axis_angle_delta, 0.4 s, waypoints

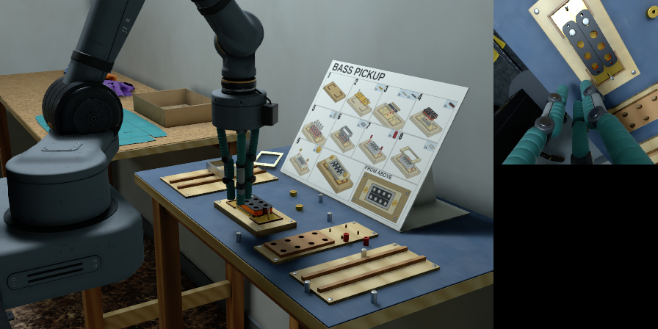R 421 148 73, 0 1 -100, 99 14 0, 21. Base. Camera -104 -839 493, 46 83 -31, 88 -48 -1

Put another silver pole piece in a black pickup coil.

position: -2.9 -4.7 -0.7; rotation: -0.04 0.01 -1.00 12.2
base: 0.0 0.0 0.0
